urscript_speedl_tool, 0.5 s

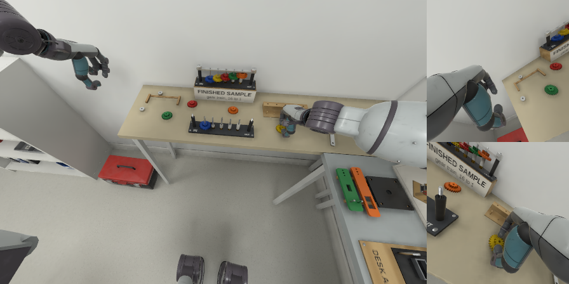R 311 570 438, 0 100 4, 6 -4 100, 10, tips 24 36 133, 26 78 135, 9 54 91. L -408 371 502, -1 100 1, -10 1 -100, 18, tips 24 -31 133, 26 -85 136, 9 -54 93. Base. Camera 577, 0 84 54, 100 0 0

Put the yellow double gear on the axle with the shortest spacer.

speedl(in_tool([0.003, 0.002, -0.050, 0.00, 0.00, 0.00]), a=5) # right
rq_move(255) # right
set_thumb([0.001, 0.008, -0.003]) # right
set_index([0.003, -0.009, -0.003]) # right
set_middle([0.000, 0.000, -0.011]) # right
speedl(in_tool([0.000, 0.000, 0.000, 0.00, 0.00, 0.00]), a=5) # left
rq_move(217) # left
set_thumb([0.000, 0.000, 0.000]) # left
set_index([0.000, 0.000, 0.000]) # left
set_middle([0.000, 0.000, 0.000]) # left
set_base([0.000, 0.000, 0.000])
